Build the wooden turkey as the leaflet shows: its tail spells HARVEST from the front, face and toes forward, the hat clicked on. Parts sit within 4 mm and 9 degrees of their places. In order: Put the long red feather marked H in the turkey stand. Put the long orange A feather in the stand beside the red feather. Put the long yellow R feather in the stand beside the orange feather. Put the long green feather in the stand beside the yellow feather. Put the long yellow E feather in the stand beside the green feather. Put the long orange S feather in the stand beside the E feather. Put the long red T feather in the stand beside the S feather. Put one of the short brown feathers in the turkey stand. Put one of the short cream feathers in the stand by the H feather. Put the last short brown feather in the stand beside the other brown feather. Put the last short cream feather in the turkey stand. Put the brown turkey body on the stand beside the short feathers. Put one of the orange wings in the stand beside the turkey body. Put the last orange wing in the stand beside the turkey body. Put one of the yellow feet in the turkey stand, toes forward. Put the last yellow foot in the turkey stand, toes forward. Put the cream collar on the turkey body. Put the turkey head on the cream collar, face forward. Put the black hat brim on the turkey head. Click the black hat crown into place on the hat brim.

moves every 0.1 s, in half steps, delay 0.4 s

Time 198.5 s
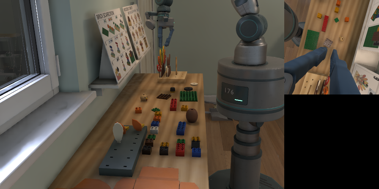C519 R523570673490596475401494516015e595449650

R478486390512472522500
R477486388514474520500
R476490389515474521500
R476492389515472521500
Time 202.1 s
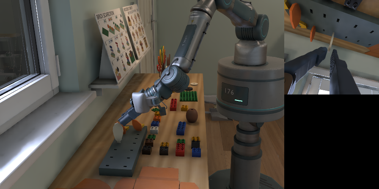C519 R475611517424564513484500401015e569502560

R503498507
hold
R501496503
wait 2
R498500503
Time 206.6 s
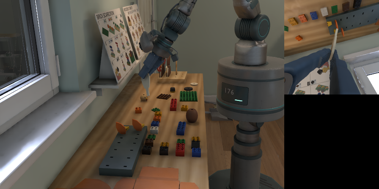C519 R498580565446584503442466427005e587455601

R552510602481530481500
R551510604483530482500
R550512606485530482500
R548512605486532480500
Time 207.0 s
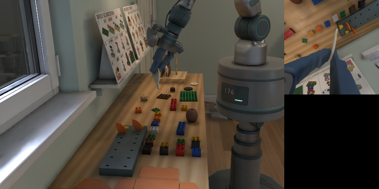C519 R510582586458591500424464446005e593449614

R547512604486532480500
R547512604486532480500
R547514606488532478500
R546516605489532479500
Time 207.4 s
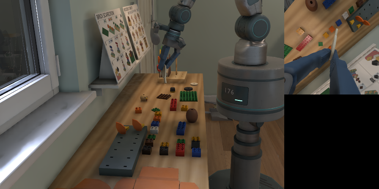C519 R520584607469595496410469469005e596447624

R546518605492532479500
R545518607492532479500
R542516608495528481500
R542516608496522483500
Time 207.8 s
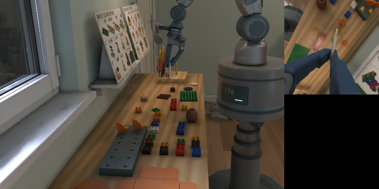C519 R529587629481598491402481493005e596447633

R540518607498516487500
R540518607500510493500
R537518607
R539518608
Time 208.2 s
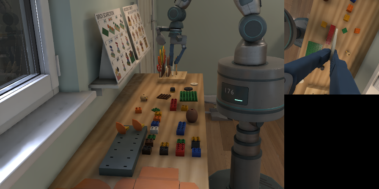C519 R537591651492599487401494515005e593449644

R536518609504500498500
R536518609
R536520609
R534520610
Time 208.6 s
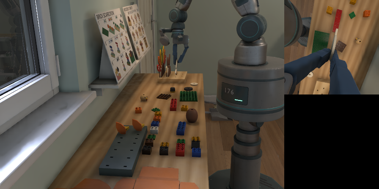C519 R545595673495599486402498521005e592452656

R534518610
R534516610
R534516610
R531516610
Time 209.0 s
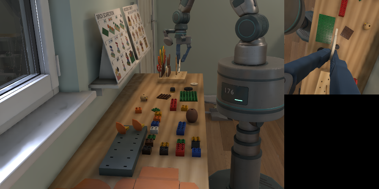C519 R552599696496599486402499521005e592456670

R528516611
R526516610
R525516612
R524514611
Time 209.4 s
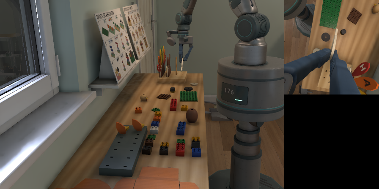C519 R559603718496599486402499521005e594463683

R521512611
R516510611
R511508612
R505504611
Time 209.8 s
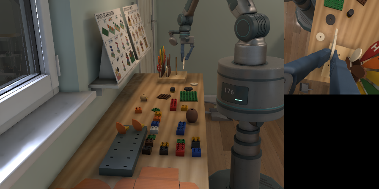C519 R564606742496599486402499521005e596472696

R494498602
R481492592
R460488584
R446488577
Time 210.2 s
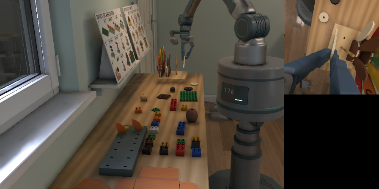C519 R567609765497599486402500521005e598485708

R438498563
R441508546
R462510524
hold
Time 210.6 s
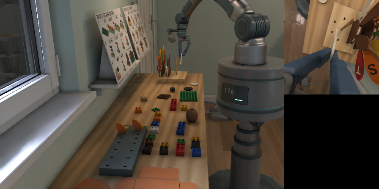C519 R561607785497599486402500521005e594501716

hold
hold
hold
hold
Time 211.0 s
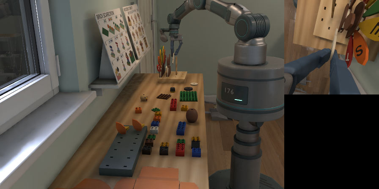C519 R552609794497599487402500522005e590513719

R499498494
R500498493
R500498493
hold
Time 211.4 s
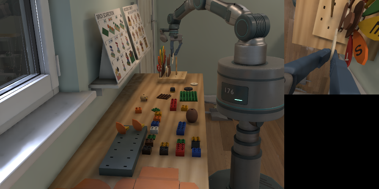C519 R552609793497599487402500522005e590512719

hold
R498498496
R487510499
R476520501
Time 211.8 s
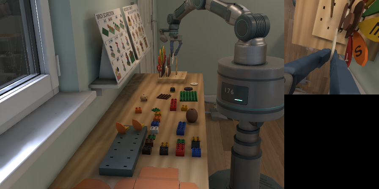C519 R552609793497599487402500522005e590512719

R477524503
R486514501
R493506496
hold
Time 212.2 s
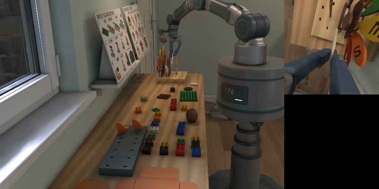C519 R549612793497599487402500522005e589516720

R500498496
hold
hold
hold
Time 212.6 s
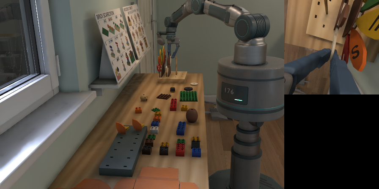C519 R547614793497599487402500522005e587519720

R502496497
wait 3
R500498493
R500500488
R498502485
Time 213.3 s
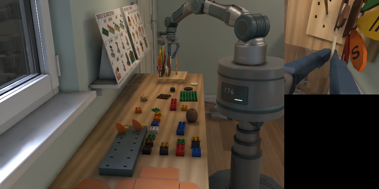C519 R547614793497599487402500522005e588518720

R498504485
R497508482
R497508482
R496508479
R496508479
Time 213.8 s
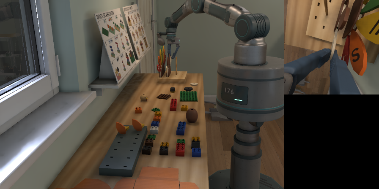C519 R547615791497599487402500522005e587516719

R498508480
R499504486
hold
R500498496
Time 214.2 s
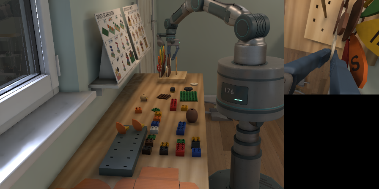C519 R546617788497599487402500522005e586513718

hold
hold
R500498496500500500510
R500498496500500500506
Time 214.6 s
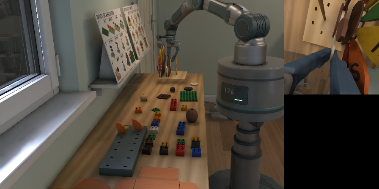C519 R546618786497599487402500522005e586512717

hold
hold
R501496498
hold
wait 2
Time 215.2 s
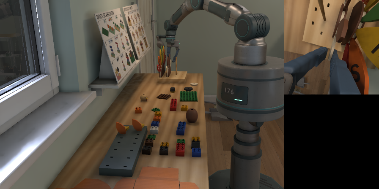C519 R546618786497599487402500522012e586512717

R498490499
R497480501
R498466503
R501456503
R501446506
R502438504
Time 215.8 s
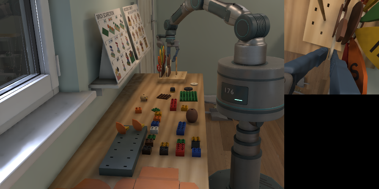C519 R545617786497599487402500522012e586512717

R504436500
R504438490
R502448466
R502456440
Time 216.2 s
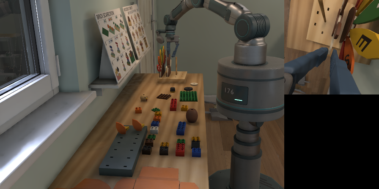C519 R545607788497599487402500522012e587508716

R499466413
R498476396
R497484386
R498490384
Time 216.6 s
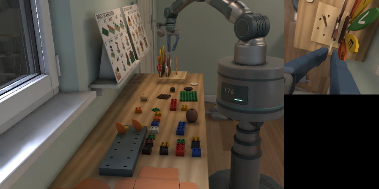C519 R546596782497599487402499522012e589496711

R498496384501500498500
R498500384501500498540
R500502385504502498540
R500504385504502498540
